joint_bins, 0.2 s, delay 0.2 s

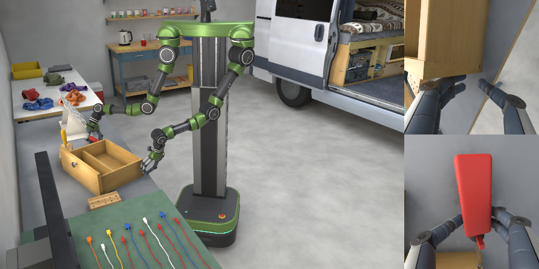R joints 85 18 72 37 -67 120, 198 -753 37, 5 1 -100, -85 53 -4, 34, tips 0 -21 141, 12 31 148, -12 31 148. L joints -48 30 53 12 -84 7, 482 -279 38, 36 -51 -78, -69 41 -59, 20, tips 0 19 146, 12 -18 147, -12 -18 147. Torso joints 660. Base. Camera 2001 369 1045, -88 -18 -43, -20 98 -1

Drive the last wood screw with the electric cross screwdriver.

128 128 127 128 128 127 39 128 128 128 128 128 128 128 128 128 128 128 128 128 128 128 42 128 128 128 128 128 128 128 128 128 128 128 128 128
